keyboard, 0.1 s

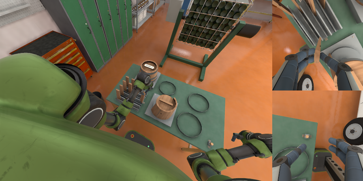R 694 739 -11, 11 94 -33, -26 -30 -92, 59, tips 0 -39 145, 12 37 146, -12 37 146. L 75 742 415, -18 98 -7, 91 19 36, 8, tips 0 12 145, 12 -13 146, -12 -13 146. Base. Camera 1004, 0 86 51, 100 0 0

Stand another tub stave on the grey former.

L> d18 f14 s10 e6 x8
